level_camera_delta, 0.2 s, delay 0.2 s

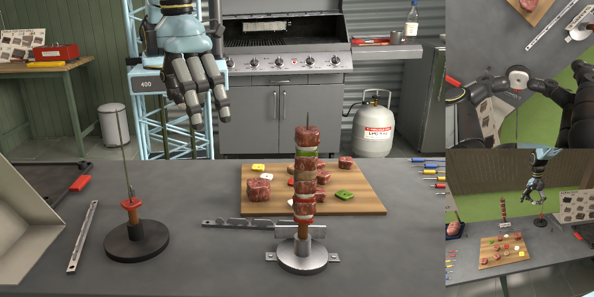R -83 206 734, 1 100 0, 54 -1 -84, 26, tips 0 -28 158, 30 95 176, 0 22 160, -30 95 176. Base. Camera 1278, -2 38 92, 100 5 0

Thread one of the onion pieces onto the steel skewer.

R408466443500486501485t500504498i500500500m500494498r500500500 B500500500
